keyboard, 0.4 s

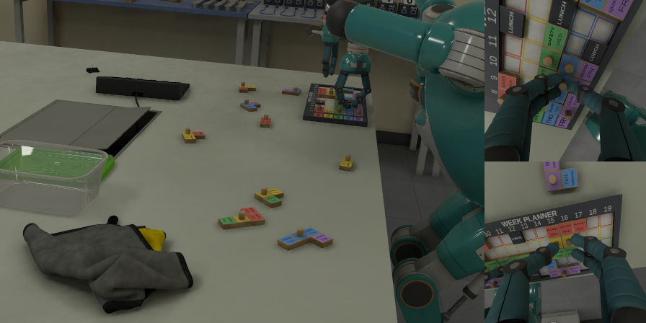R 299 451 2018, 1 100 1, 30 -1 95, 16, tips 0 -17 146, 12 16 147, -12 16 147. L 353 501 1845, -1 100 0, 99 1 11, 10, tips 0 14 145, 12 -13 146, -12 -13 146. Base. Camera 539, 2 36 93, 100 -7 0

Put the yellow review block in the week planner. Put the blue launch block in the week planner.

R> a4 f1 s13 q2 L> r28 s1 z6
